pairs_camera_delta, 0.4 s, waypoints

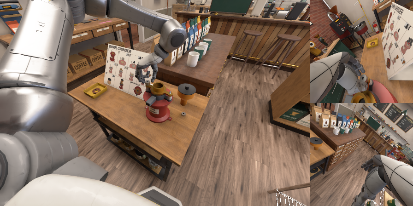R 499 17 126, 0 70 71, 42 -65 64, 104, tips 9 -10 133, 25 112 135, 7 113 135, -11 113 131. L -36 -118 571, 1 70 72, 100 0 -2, 28, tips 15 -28 134, 26 -73 135, 7 -73 136, -11 -44 71. Base. Head 25 45. Camera 547, 0 -70 -71

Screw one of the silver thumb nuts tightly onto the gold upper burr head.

R: position x=+0 y=+0 z=+0 rotation rx=+0.0 ry=-0.1 rz=+0.1 | L: position x=-2 y=+0 z=+1 rotation rx=-0.5 ry=-37.7 rz=-38.1 grip=-1 thumb thumb_x=+0 thumb_y=+0 thumb_z=+0 index index_x=+0 index_y=+0 index_z=+0 middle middle_x=+0 middle_y=+0 middle_z=+0 ring ring_x=+0 ring_y=+0 ring_z=+0 | base forward=+0 left=+0 turn_left=+0.0
